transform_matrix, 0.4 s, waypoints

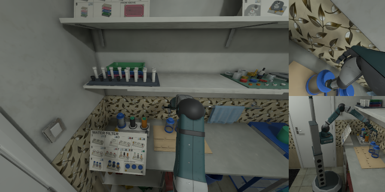R 651 -271 232, 1 1 -100, 89 -45 1, 40, tips 15 9 124, 15 84 125, 7 44 74. Base. Camera 27 148 847, 83 -23 -50, -27 -96 0
matrix: 0.450 0.893 0.010 0.651 0.893 -0.450 0.006 -0.271 0.010 0.006 -1.000 0.232; gripper: 0.040; thumb: 0.015 0.009 0.124; index: 0.015 0.084 0.125; middle: 0.007 0.044 0.074
base: 0.000 0.000 0.000

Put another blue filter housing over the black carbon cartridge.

matrix: 0.473 0.881 0.000 0.643 0.881 -0.473 0.000 -0.296 0.000 0.000 -1.000 0.210; index: 0.015 0.083 0.125
